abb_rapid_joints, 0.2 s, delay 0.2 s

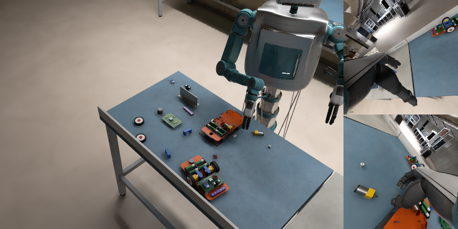R joints 19 13 -45 110 -8 -87 49, 428 -74 82, 3 0 -100, 100 -5 3, 39, tips 15 20 125, 24 74 125, 6 74 125. L joints 44 38 -15 122 41 -110 32, 467 279 327, 0 0 -100, -100 0 0, 96, tips 15 12 123, 21 -106 124, 4 -106 125. Torso joints 430. Base. Camera 1770 42 1389, -67 -28 -69, -38 92 0
T_ROB_R: MoveAbsJ [19.2,12.8,-45.4,109.6,-8.3,-86.6,49.5], vmax, fine, tool0;
T_ROB_R: g_MoveTo 39.4;
T_ROB_R: Set_thumb [15.1,19.6,124.5];
T_ROB_R: Set_index [23.5,73.8,125.0];
T_ROB_R: Set_middle [6.2,74.3,125.4];
T_ROB_L: MoveAbsJ [44.5,38.5,-15.1,122.0,41.3,-110.1,32.3], vmax, fine, tool0;
T_ROB_L: g_MoveTo 96.0;
T_ROB_L: Set_thumb [15.2,12.0,123.1];
T_ROB_L: Set_index [21.2,-105.7,124.2];
T_ROB_L: Set_middle [4.1,-106.2,125.3];
Set_torso [430.4];
Set_base [0.0,0.0,0.0];

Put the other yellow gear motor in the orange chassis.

T_ROB_R: MoveAbsJ [19.4,11.0,-50.6,105.9,-6.2,-79.5,44.4], vmax, fine, tool0;
T_ROB_R: g_MoveTo 39.5;
T_ROB_R: Set_thumb [15.2,19.2,124.4];
T_ROB_R: Set_index [23.4,74.3,125.0];
T_ROB_R: Set_middle [6.1,74.6,125.4];
